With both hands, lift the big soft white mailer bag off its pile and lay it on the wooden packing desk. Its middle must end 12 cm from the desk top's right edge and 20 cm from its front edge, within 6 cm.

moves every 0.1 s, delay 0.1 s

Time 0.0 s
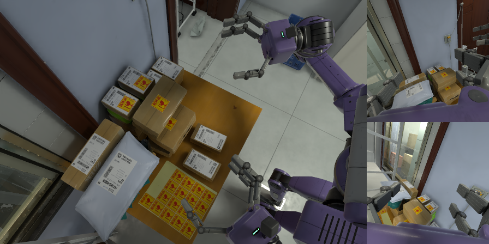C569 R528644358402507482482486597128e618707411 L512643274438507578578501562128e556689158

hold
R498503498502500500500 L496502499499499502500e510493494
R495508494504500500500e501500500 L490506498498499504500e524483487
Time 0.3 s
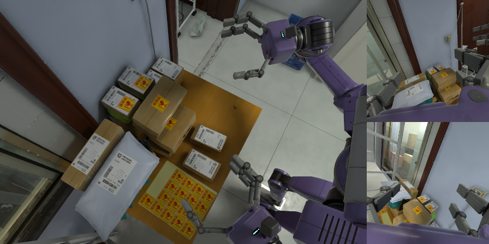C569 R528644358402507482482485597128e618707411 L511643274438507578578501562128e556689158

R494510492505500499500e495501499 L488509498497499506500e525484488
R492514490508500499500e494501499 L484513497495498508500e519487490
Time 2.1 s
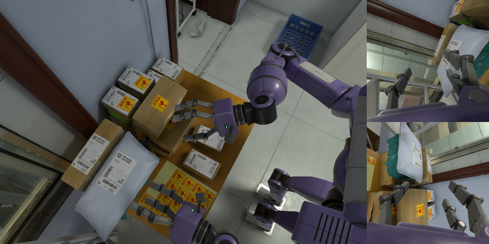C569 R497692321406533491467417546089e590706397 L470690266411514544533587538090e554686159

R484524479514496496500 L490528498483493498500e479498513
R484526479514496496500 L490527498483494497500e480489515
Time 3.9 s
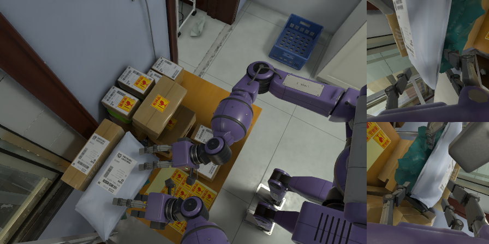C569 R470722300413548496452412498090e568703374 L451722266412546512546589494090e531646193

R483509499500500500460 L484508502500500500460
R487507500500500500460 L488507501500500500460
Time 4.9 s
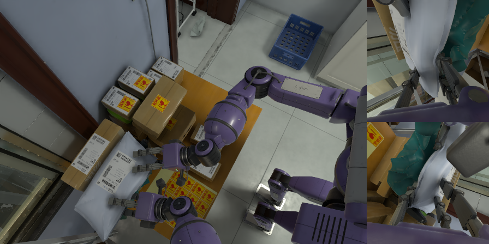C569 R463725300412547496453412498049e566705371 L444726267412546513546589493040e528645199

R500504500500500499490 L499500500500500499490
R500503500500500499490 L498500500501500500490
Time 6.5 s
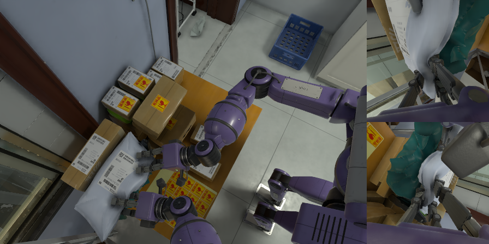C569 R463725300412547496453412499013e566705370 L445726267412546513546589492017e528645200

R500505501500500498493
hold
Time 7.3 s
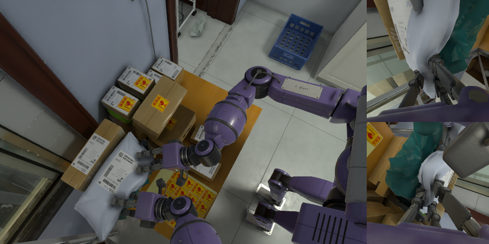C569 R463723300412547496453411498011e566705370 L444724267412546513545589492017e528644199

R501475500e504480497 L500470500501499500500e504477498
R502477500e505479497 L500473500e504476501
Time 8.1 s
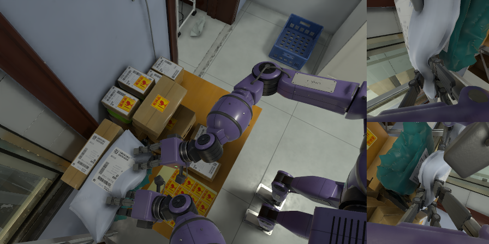C569 R462711300412547496453412499011e570693367 L444712267413547513546588493017e529629202

hold
hold
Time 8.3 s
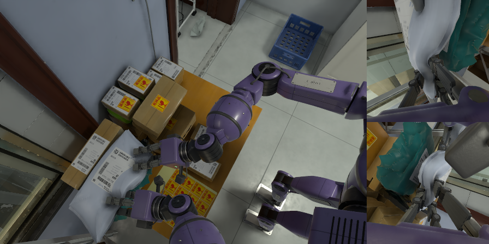C569 R462711300412547496453412499011e570693367 L444712267413547513546588493017e529629202

R501500501
R501500500 L499497499
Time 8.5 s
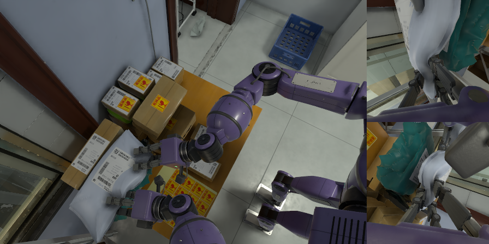C569 R463711300412547496453412499011e570693367 L444712267413547513546588493017e529629202

R507498494501501499500 L504494494501500500500
R513494487 L510491487
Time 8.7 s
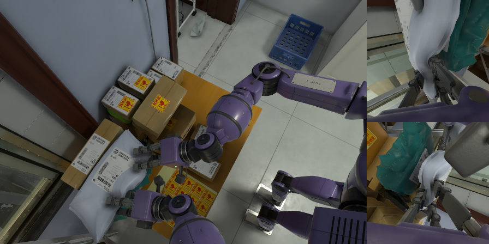C569 R463711299412547496453412499011e570693367 L445711266413547513546588493017e530629201

R519491479501502499500 L515488480501501500500
R523490475501502498500 L518487476501502499500
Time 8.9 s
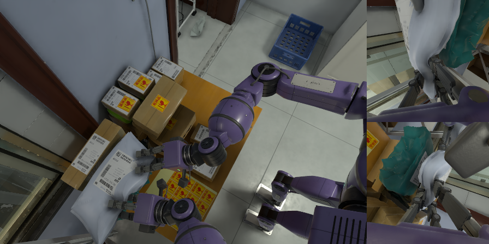C569 R466709296412548497452412499011e569693366 L447710263413547513547588492017e532629196

R525491473501502498500 L520489474501502499500
R525492472501502498500e490490486 L521491474501502499500
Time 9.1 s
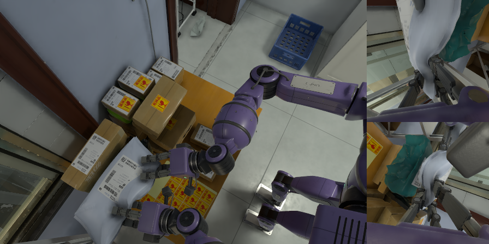C569 R471706290413549499451413500011e567692363 L452707257414548515547588491017e536633186

R525495472501503498500e487478486 L521494475501502499500
R525496473501503498500e486470487 L521495475501502499500
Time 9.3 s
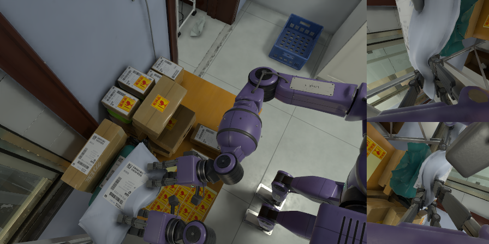C569 R477705284413550501451413501011e565691360 L457706252415549517548587490017e543644173

R522498476e489472487 L518496478501502500500
R517499482500501499500e492477488 L514497483501501500500
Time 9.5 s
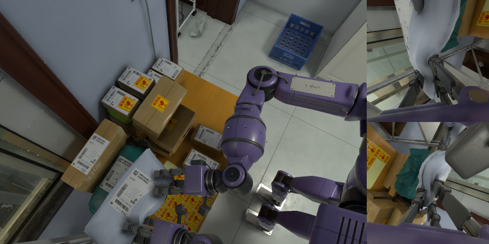C569 R482704278413550503450413502011e562684357 L461706246416550519549586489017e550658163

R510500491500501499500e495486493 L508497491
hold
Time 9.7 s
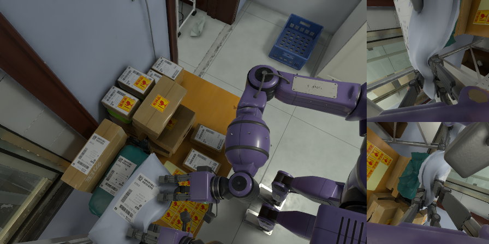C569 R485704275414550504450413503011e560679354 L464705243416550520549587488017e556663158

R500501500
hold
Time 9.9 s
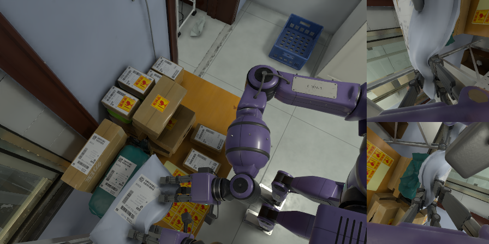C569 R486704274414551504449414504011e560678354 L465706243416550520549586488017e557665157

L500498500
hold
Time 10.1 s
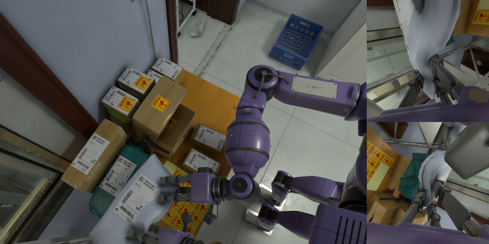C569 R485704274414551504449414504011e560678354 L464705243416550520549587488017e557665157

R501500500 L499498500e501513498
Re500499500 Le501527499
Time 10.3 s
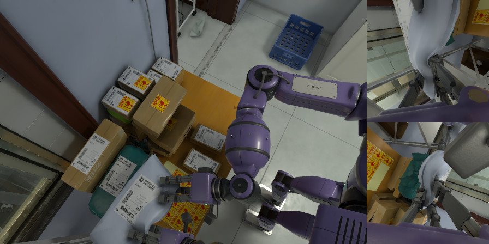C569 R486704274414551504449414504011e560678354 L465706243416550520549587488017e557665157

L499497500e502535499
Le502538501
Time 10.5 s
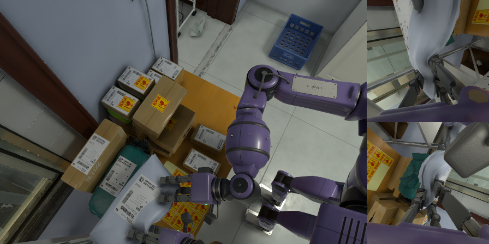C569 R486704274414551504449414504011e560678354 L464706243416550520549586488017e557670157

Le501540504
Le501541506
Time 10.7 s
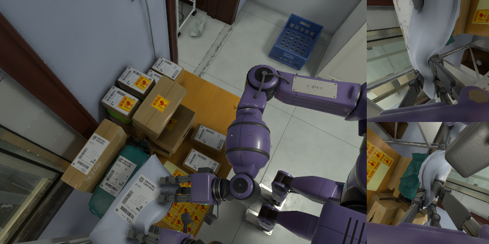C569 R486704274414551504449414504011e560678354 L465705243416550520549586488017e558678157

Le501544509
Le500545513
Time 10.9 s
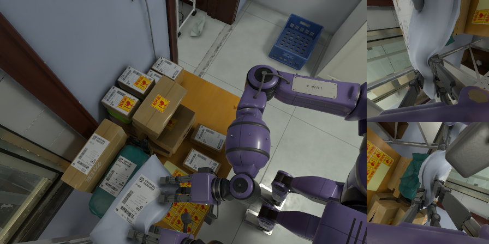C569 R486704274414551504449414504011e560678354 L465705243416550520549586488017e558687158

Le500540514
hold
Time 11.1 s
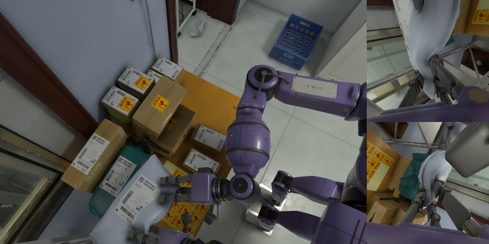C569 R486704274414551504449414504011e560678354 L465706243416550520549586488017e558697161

hold
hold
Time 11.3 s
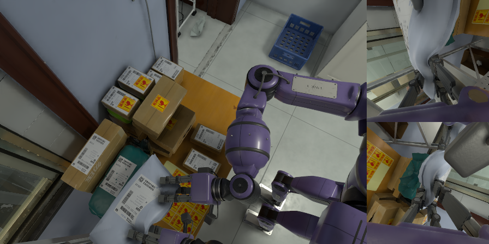C569 R486704274414551504449414504011e560678353 L465706243416550520549586488017e559701163

hold
R509498512501503499500e502494508 L504495515501503500500
R518495524500507499500e504483515 L510492531501507500500
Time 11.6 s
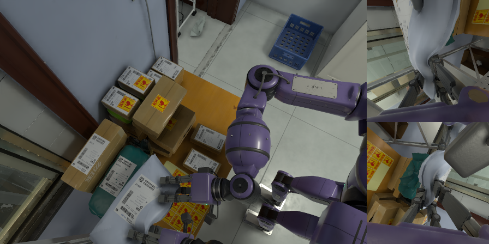C569 R486704274414551504449414504011e560678354 L465706243416550520549586488017e558701163

R525493534500509499500e505473519 L514490543500510500500e480494511
R529493538500511499500e506462519 L517489549500512500500
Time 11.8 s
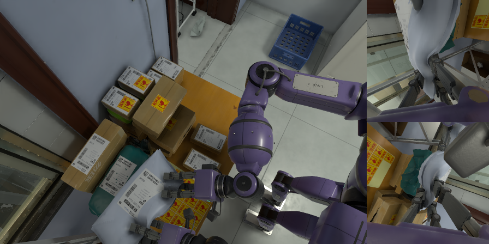C569 R489703279414551508450414507011e561675357 L467705249417551524548586486017e556700164

R530493539500513498500e507455516 L518490551500513499500
R530492538500513498500e510452515 L518490552500513499500
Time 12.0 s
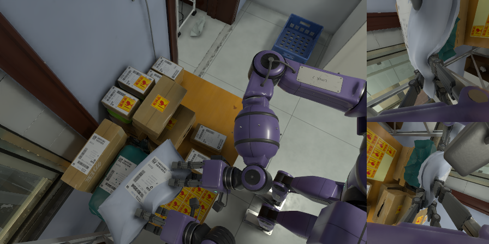C569 R495702288415551515450414511011e562667362 L470703260420551531547586481017e550699167

R530493538500513498500e512451512 L518490553500513499500
R529494538500513497500e513452508 L518491553500513499500
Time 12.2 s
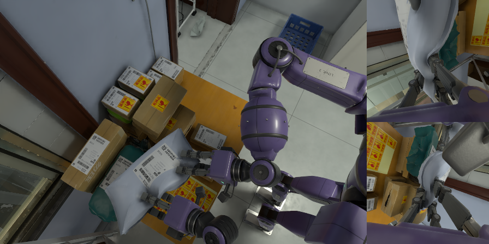C569 R502700296417551523451414517011e564657365 L474701271424552538546585475017e544695170

R528495537500513497500e514459508 L519491552500513499500
R528495536499513498500e515466508 L519491552500514499500
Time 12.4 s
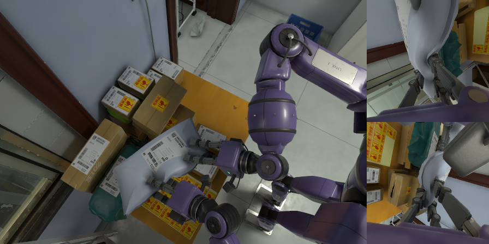C569 R508699305421552531452415522011e567646368 L478700282428553545544585470017e537693176

R528495535499513498500 L519492553500514499500
R528496535499513498500e517470507 L519493553500513499500
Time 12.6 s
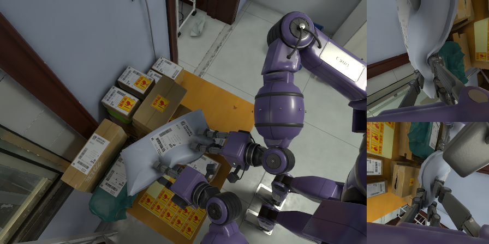C569 R514697313424553538454416528011e571638370 L482699293433554551541584465017e531692182

R526497535499513498500e519462502 L519494553499513499500e476510543
R526496533499513498500e518473506 L520493552499514499500e478510545
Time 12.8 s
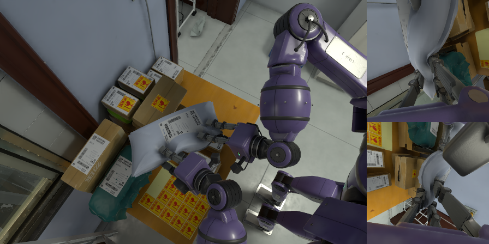C569 R520697322429554545457416534011e575633372 L486698305439555557538584460017e525694191

R526498532498513498500e518481508 L521495551499514499500
R525498533498513498500e520480509 L520495552499513499500
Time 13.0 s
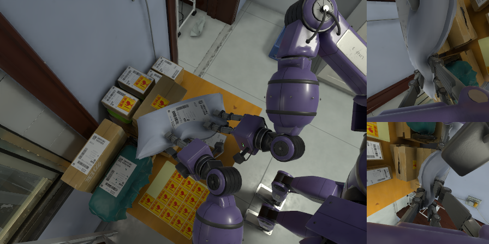C569 R526696329434556551460417539011e579627374 L490697316446556562534582455017e520696200

R524499533498514498500e520479507 L521495553499513499500
R523500532497514499500e519486508 L521496552498514500500
